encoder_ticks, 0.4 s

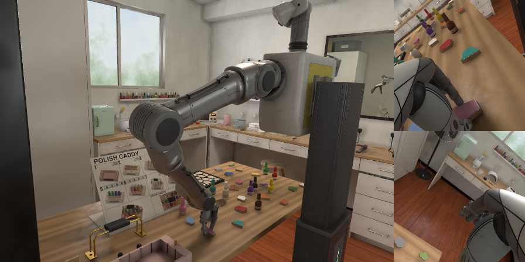R joints 36 101 -24 115 -96 62 -145, 525 -400 488, 2 0 -100, 100 0 2, 104, tips 9 -10 133, 25 112 135, 6 113 135, -11 113 131. L joints 7 76 -88 119 -4 -6 17, 201 280 19, 1 -2 -100, -16 99 -2, 13, tips 15 -29 134, 16 -69 135, 7 -47 73, -11 -44 64. Torso joints 902. Base. Camera -398 973 579, 69 -70 -19, -71 -71 3
2453,3192,1779,3353,960,2754,397,104,9,-10,133,25,112,135,6,113,135,-11,113,131,2125,2912,1046,3405,2005,1982,2246,13,15,-29,134,16,-69,135,7,-47,73,-11,-44,64,902,0,0,2048

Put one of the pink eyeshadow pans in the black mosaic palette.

2452,3193,1779,3353,961,2752,396,104,9,-10,133,25,112,135,7,113,135,-11,113,131,2117,2957,1064,3473,2004,1961,2265,0,16,-44,130,18,-55,131,7,-48,69,-11,-45,61,902,0,0,2048
